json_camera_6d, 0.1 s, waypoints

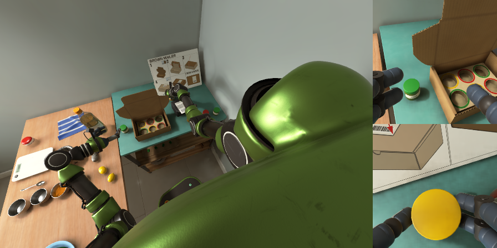R -128 -243 1073, -8 -10 99, 99 -13 7, 39, tips 0 -28 145, 12 28 146, -12 28 146. L -403 34 676, 4 -50 87, 100 4 -2, 65, tips 0 42 145, 12 -41 147, -12 -41 147. Base. Camera 1655, 0 -50 -87
{"right": {"position": [-0.128, -0.243, 1.073], "rotation": [-0.118, -0.987, -0.109, 0.989, -0.127, 0.071], "gripper": 0.039, "thumb": [0.000, -0.028, 0.145], "index": [0.012, 0.028, 0.146], "middle": [-0.012, 0.028, 0.146]}, "left": {"position": [-0.403, 0.034, 0.676], "rotation": [0.024, -0.867, -0.498, 0.999, 0.041, -0.023], "gripper": 0.065, "thumb": [0.000, 0.042, 0.145], "index": [0.012, -0.041, 0.147], "middle": [-0.012, -0.041, 0.147]}, "base": [0.000, 0.000, 0.000]}

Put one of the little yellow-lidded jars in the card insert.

{"right": {"position": [-0.128, -0.245, 1.069], "rotation": [-0.127, -0.986, -0.106, 0.988, -0.135, 0.077], "gripper": 0.024, "thumb": [0.000, -0.016, 0.142], "index": [0.012, 0.018, 0.144], "middle": [-0.012, 0.019, 0.144]}, "left": {"position": [-0.403, 0.033, 0.676], "rotation": [0.024, -0.867, -0.497, 0.999, 0.041, -0.022], "gripper": 0.066, "thumb": [0.000, 0.043, 0.145], "index": [0.012, -0.042, 0.147], "middle": [-0.012, -0.042, 0.147]}, "base": [0.000, 0.000, 0.000]}
